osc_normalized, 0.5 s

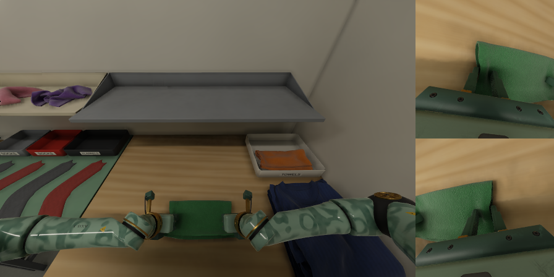R 359 -83 21, 46 24 -86, 12 -97 -21, 28. L 358 141 21, 46 -24 -86, -10 -97 22, 28. Base. Head 0 40. Camera 142 0 610, 77 0 -64, 0 -100 0

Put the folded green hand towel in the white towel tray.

[-0.003, 0.030, -0.006, 0.003, 0.007, 0.002, 0.87, 0.000, -0.029, -0.006, -0.008, -0.005, -0.001, 0.88, 0.000, 0.000, 0.000, 0.000, 0.000]
